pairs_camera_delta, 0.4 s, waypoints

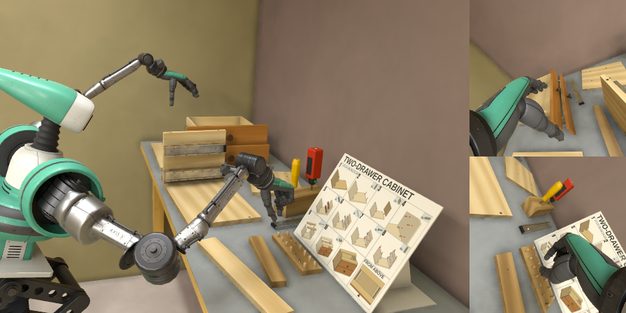R 122 166 1273, 18 94 29, 57 -33 75, 7, tips 15 30 124, 16 61 125, 7 44 74, -10 40 66, -21 39 59. L -210 -239 1840, 25 93 28, -83 36 -43, 96, tips 15 12 123, 21 -106 124, 4 -106 125, -13 -107 122, -28 -104 102. Base. Camera 646, 5 -95 -30

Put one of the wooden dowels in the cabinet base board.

R: position x=+11 y=+31 z=+69 rotation rx=-4.7 ry=-17.7 rz=-11.5 grip=+1 thumb thumb_x=+0 thumb_y=+0 thumb_z=+0 index index_x=+0 index_y=+2 index_z=+0 middle middle_x=+0 middle_y=+0 middle_z=+1 ring ring_x=+0 ring_y=+0 ring_z=+0 little little_x=+0 little_y=+0 little_z=+0 | L: position x=+0 y=+0 z=+0
